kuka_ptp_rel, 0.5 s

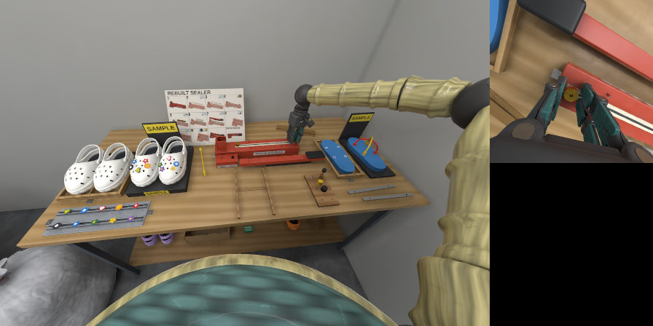R joints 112 34 56 85 -69 -72 -158, 855 -201 84, 0 0 -100, -36 93 0, 30. Torso joints 578. Base. Camera 131 5 609, 70 5 -71, 7 -100 0

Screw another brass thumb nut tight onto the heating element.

PTP_REL {A1 2.46, A2 -1.69, A3 -4.52, A4 -0.13, A5 3.25, A6 2.66, A7 42.96}
GRIP(16.7)
SET_torso({t1 1.0})
